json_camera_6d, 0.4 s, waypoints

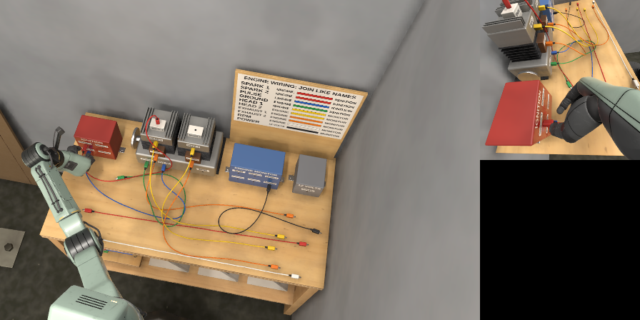R -594 -27 1780, -16 -30 94, 75 58 31, 13, tips 21 33 149, 21 78 150, 8 53 89, -14 49 80. Base. Camera 1746, 6 -44 -90
{"arm": {"position": [-0.594, -0.027, 1.780], "rotation": [0.637, -0.759, -0.136, 0.754, 0.577, 0.314], "gripper": 0.013, "thumb": [0.021, 0.033, 0.149], "index": [0.021, 0.078, 0.150], "middle": [0.008, 0.053, 0.089], "ring": [-0.014, 0.049, 0.080]}, "base": [0.000, 0.000, 0.000]}

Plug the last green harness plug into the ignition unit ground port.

{"arm": {"position": [-0.579, -0.007, 1.761], "rotation": [0.405, -0.902, -0.147, 0.864, 0.326, 0.385], "gripper": 0.011, "thumb": [0.020, 0.035, 0.148], "index": [0.020, 0.078, 0.150], "middle": [0.008, 0.052, 0.089], "ring": [-0.013, 0.048, 0.079]}, "base": [0.000, 0.000, 0.000]}
